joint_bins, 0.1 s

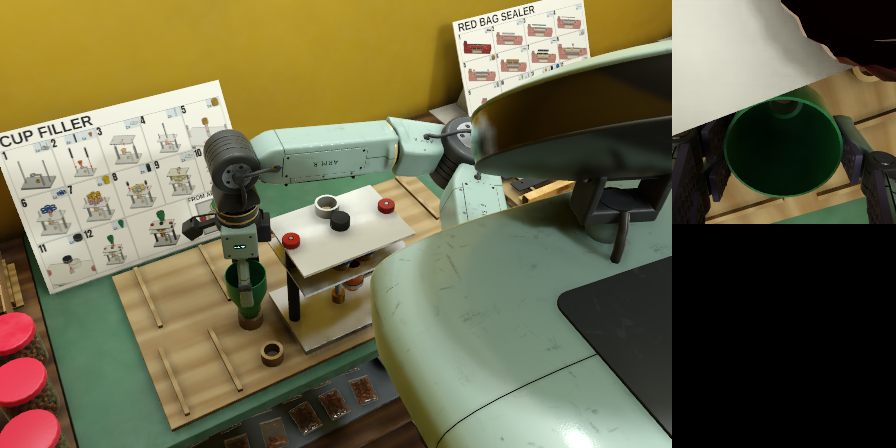R joints 30 100 -77 116 -75 97 13, 595 206 114, 0 0 -100, -97 26 0, 66. Torso joints 618. Base. Camera -91 338 864, 68 -29 -67, -38 -93 2

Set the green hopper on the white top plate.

127 133 134 123 135 133 127 121 128 128 128 128
